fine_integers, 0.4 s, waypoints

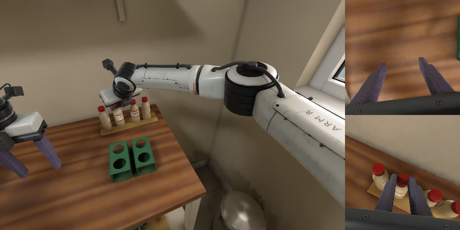R 733 34 976, 63 27 -73, 39 -92 0, 24. L 501 246 967, 0 0 -100, 2 -100 0, 71. Base. Camera 152 -26 1351, 75 -24 -62, -31 -95 0
73334,3379,97640,-27397,-5642,-10756,2448,50083,24574,96750,31411,267,3,7072,0,0,0

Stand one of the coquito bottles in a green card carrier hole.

71662,3524,102584,-27394,-5632,-10758,0,50080,24575,96752,31407,287,-19,7014,6,-3,-1
